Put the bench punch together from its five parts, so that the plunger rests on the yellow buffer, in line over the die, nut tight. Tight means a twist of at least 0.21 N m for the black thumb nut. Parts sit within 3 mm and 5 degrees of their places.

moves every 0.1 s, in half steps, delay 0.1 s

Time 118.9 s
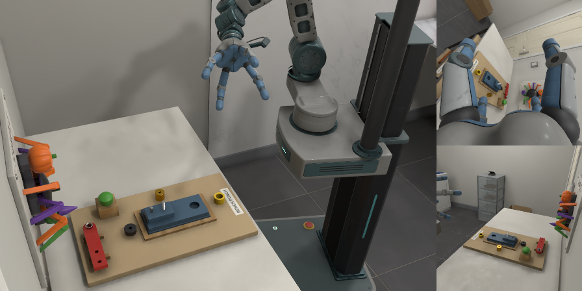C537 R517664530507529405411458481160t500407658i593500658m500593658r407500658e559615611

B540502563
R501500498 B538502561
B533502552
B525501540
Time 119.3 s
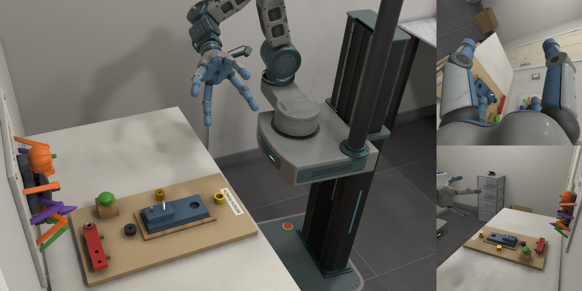C537 R510664511525529408416458465160t500407658i593500658m500593658r407500658e537615600

B514501521
hold
R502498504
hold
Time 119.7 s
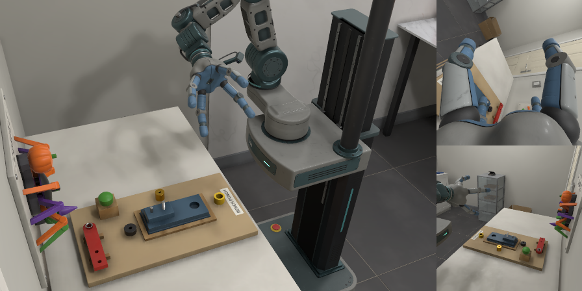C537 R508664503532529410419458458160t500407658i593500658m500593658r407500658e528615593

hold
hold
hold
R484514496509500509500t500511500i490500500m500490500r510500500 B500500500
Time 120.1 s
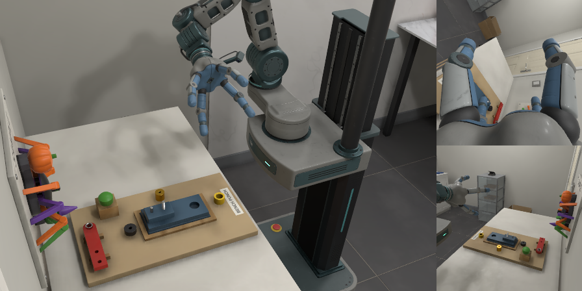C537 R508664503531529410419458458160t500407658i593500658m500593658r407500658e528615594

R467530491516502519500t500512500i488500500m500488500r512500500
R455546487527502531500t500511500i489500500m500489500r511500500
R452558485536502543500t500511499i490500499m500490499r510500499
R452560485542502548500t500511500i490500500m500490500r510500500
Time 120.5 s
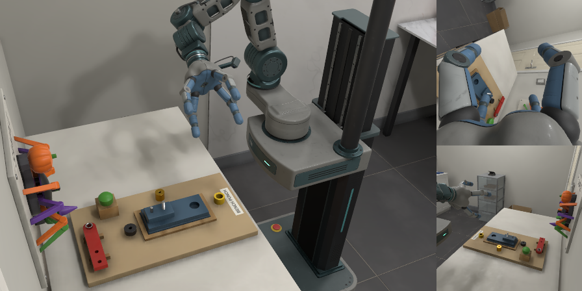C537 R502670502526542413425453454144t500419658i582500658m500582658r418500658e528614592

R456560486544502549500t500511500i489500500m500489500r511500500
R458560487547500548500t500512500i489500500m500489500r511500500
R459560488547498548500t500511500i489500500m500489500r511500500
R459560485548498547500t500511500i489500500m500489500r511500500
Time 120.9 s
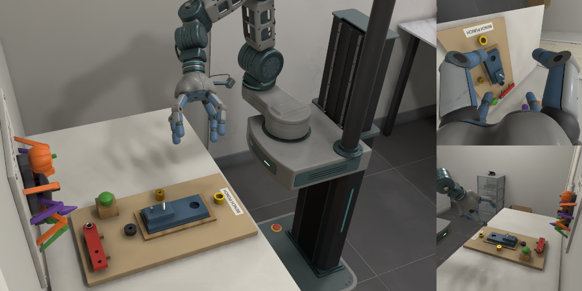C537 R492684499506573432443446438117t500433658i570500658m500570658r430500658e532613590

R459564485548496547500t500512500i489500500m500489500r511500500
R454570484549494545500t500512500i489500500m500489500r511500500
R452576485544494542500t500512500i488500500m500488500r512500500
R452576485531492529500t500512500i488500500m500488500r512500500
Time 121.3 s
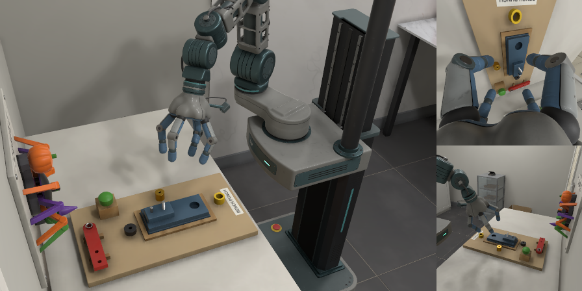C537 R482699497482589459462455419089t500449658i556500658m500556658r444500658e528613581

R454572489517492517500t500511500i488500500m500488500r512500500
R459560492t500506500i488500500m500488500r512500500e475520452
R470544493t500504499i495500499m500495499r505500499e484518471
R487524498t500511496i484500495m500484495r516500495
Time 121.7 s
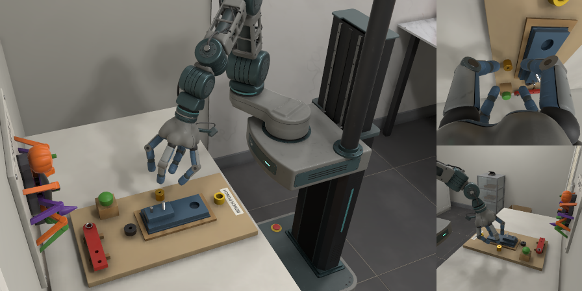C537 R472713495470591472472463411061t500462658i542500658m500542658r458500658e521616567

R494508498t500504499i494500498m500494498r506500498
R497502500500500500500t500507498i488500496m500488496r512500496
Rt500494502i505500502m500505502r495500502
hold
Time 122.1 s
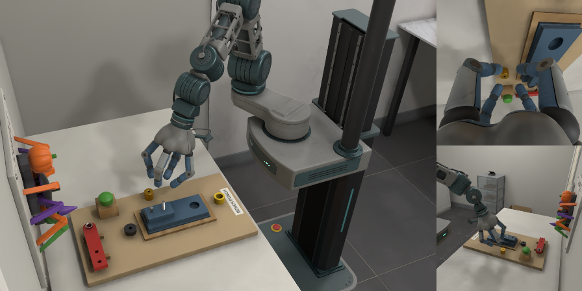C537 R470716494470591472472463411043t500469656i531500655m500531655r469500655e519618565

hold
R487498498t500499500i503500501m500503501r497500501
R474496496500500503500t500506498i492500498m500492498r508500498
R469506495t500502500i497500500m500497500r503500500
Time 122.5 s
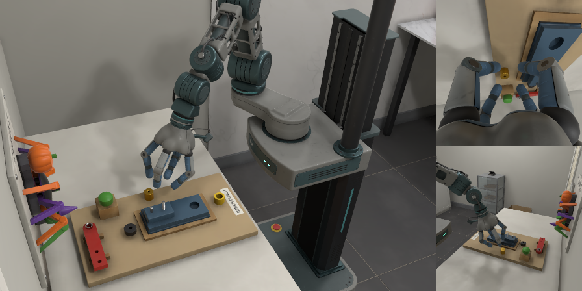C537 R469716494470591472472463411054t500464657i537500657m500537657r463500657e519618565

R475516497t500507498i489500496m500489496r511500496
R487514498t500498501i502500501m500502501r498500501
R496506499t500505499i492500498m500492498r508500498
Rt500497501i505500502m500505502r495500502
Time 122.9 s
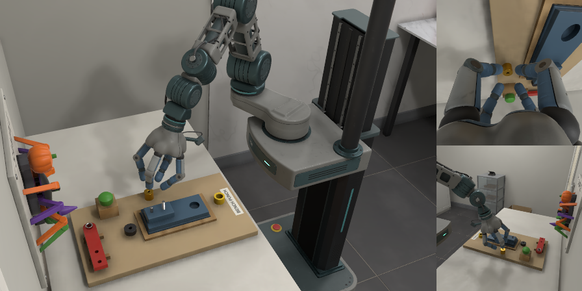C537 R464718493469591472473463411041t500469656i529500655m500529655r471500655e516619562

hold
R500500500t500502501i500500502m500500502r500500502
R497500498506500495500t500503501i498500501m500498501r502500501
R492502494511500488500t500504501i496500501m500496501r504500501
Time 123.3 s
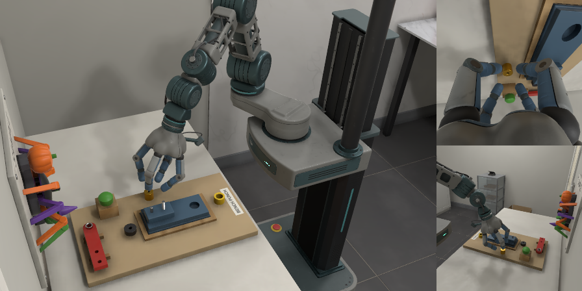C537 R464718493469591472473463411045t500468657i532500657m500532657r468500657e516619562

R489504492513500485500t500503499i494500498m500494498r506500498
R487508493514500483500t500501500i499500500m500499500r501500500
R490508493516500482500
R492508494518500481500r499500501
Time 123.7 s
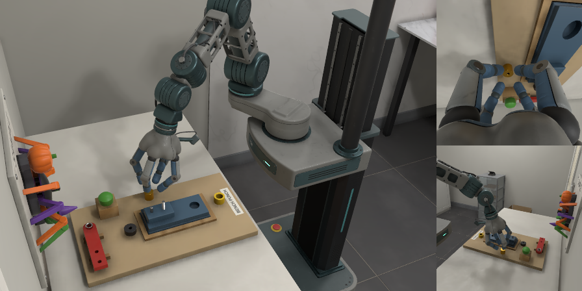C537 R462719492479596480470474408035t500472657i527500657m500527657r473500657e511621557

R494508495518500481500
R494510495517500483500
R494512495514500483500
R495512496513500485500
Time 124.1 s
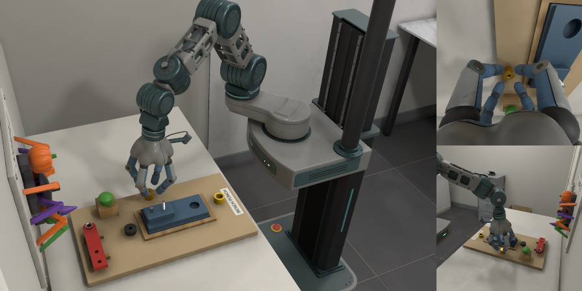C537 R461721492492599493467491406037t500471658i528500657m500528657r472500658e504625549

R497510498510500490500
R498510499
R500512500501500498500
R499510502
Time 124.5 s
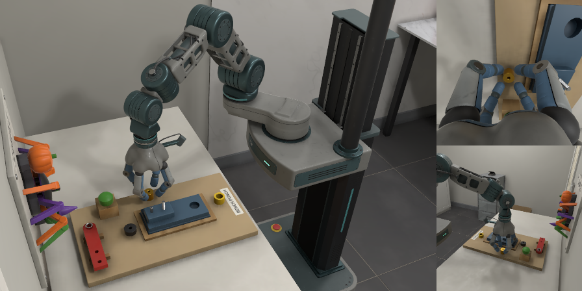C537 R460724491500600500467500406038t500471658i528500657m500528657r472500658e499628544

R500508500
hold
hold
Rt500501500i499500500m500499500r501500500
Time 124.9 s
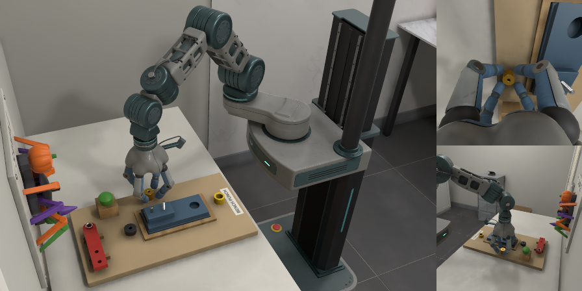C537 R460725491500600500467500406037t500472658i528500657m500528657r472500658e499628543

Rt500505500i495500500m500495500r505500500
Rt500505500r505500500
Rt500505500i495500500m500495500r505500500
Rt500505500i495500500m500495500r505500500
Rt500505500i495500500m500495500r505500500
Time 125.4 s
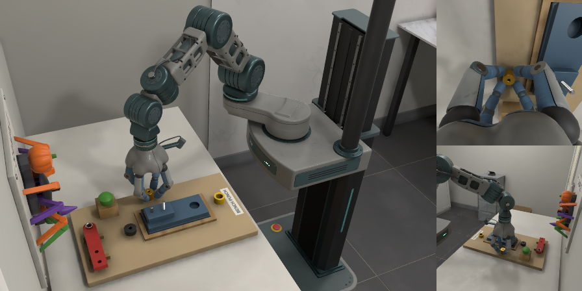C537 R460725491500600500467500406028t500477658i523500657m500523657r477500658e499628543

Rt500505500i495500500m500495500r506500500
Rt500502499i498500499m500498499r503500499
Rt500507496i490500494m500489494r511500494
Rt500512493i482500490m500481489r519500489
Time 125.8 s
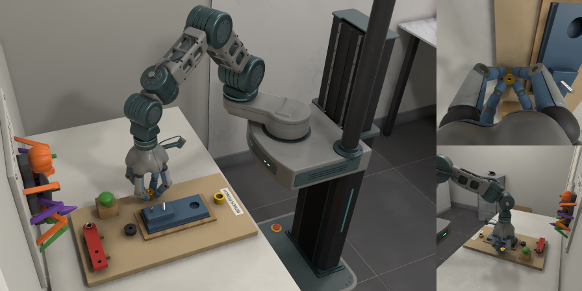C537 R460725491500600500467500406022t500480658i520500658m500521658r479500658e499628543

Rt500515492i478500488m500477487r523500487
R500492500t500514493m500478488
R500480500
R516464494499500502500
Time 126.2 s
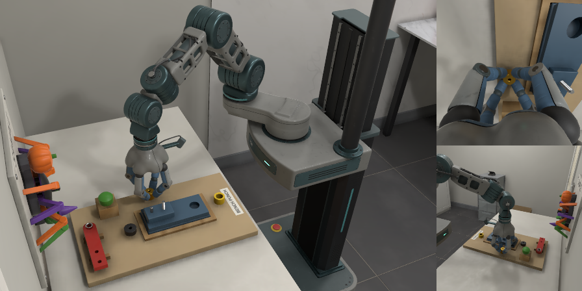C537 R460724491500600500467500406019t500481657i519500657m500520657r481500657e499628543

R539452486495500504500
R566452476490500507500
R587462469487500508500
R599478465487500508500
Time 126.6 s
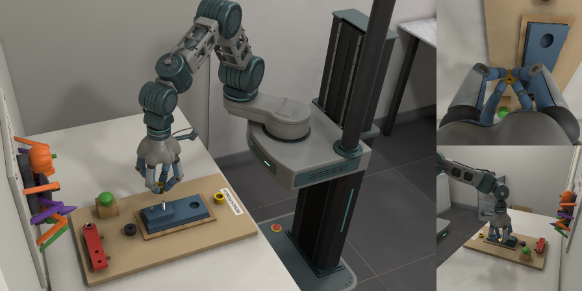C537 R470715488496600495467494406019t500481657i519500657m500520657r481500657e505623547

R600492464489500505500
R584506469493500503500
R561516477e520504492
R537518487
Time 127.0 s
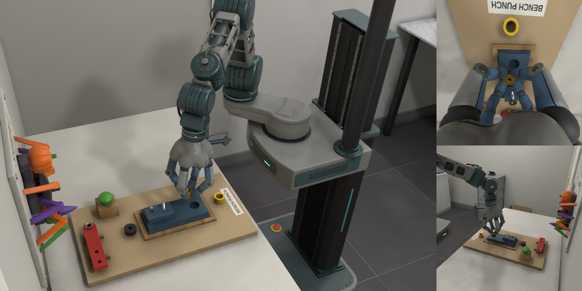C537 R489715480492599488467486406019t500481657i519500657m500520657r481500657e515619550

R514514495500500500500
R501510498
R500508500
hold
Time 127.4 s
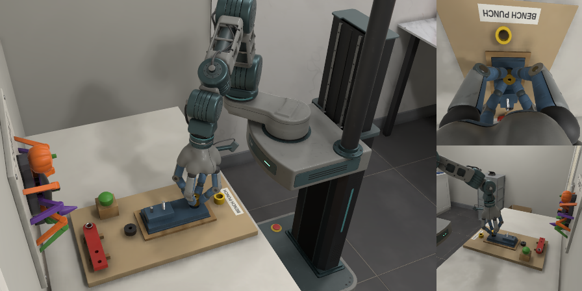C537 R492718479492599489467487406019t500481657i519500657m500520657r481500657e516620548

R499502502
hold
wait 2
R500502500
R499506502499500502500
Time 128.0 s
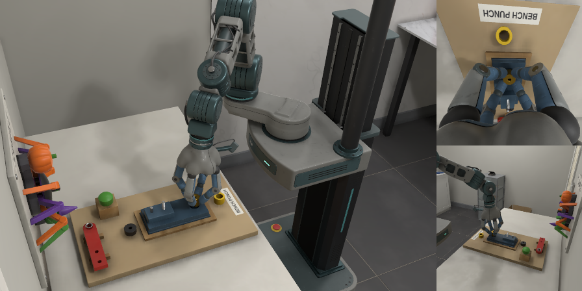C537 R492718479492599489467487406019t500481657i519500657m500520657r481500657e516620548

R499508502
R500504503
R502504504
R502504501504500498500
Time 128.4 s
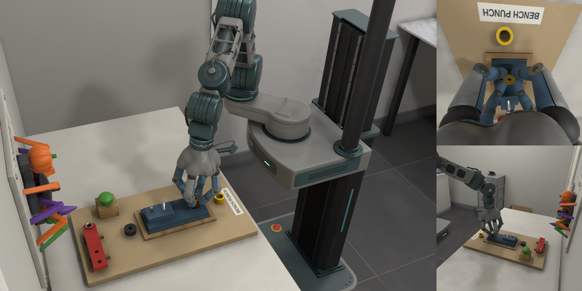C537 R492720480492599488467486406019t500481657i519500657m500520657r481500657e516621548

R498506499509500494500
R496508495513500492500
R496508495514500491500
R497506498511500491500
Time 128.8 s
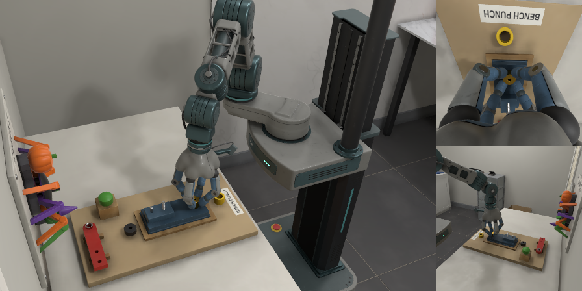C537 R492721479495600493467492406019t500481657i519500657m500520657r481500657e514622544

R497504498506500495500
hold
hold
R500498500t500510495i483500491m500482491r518500490
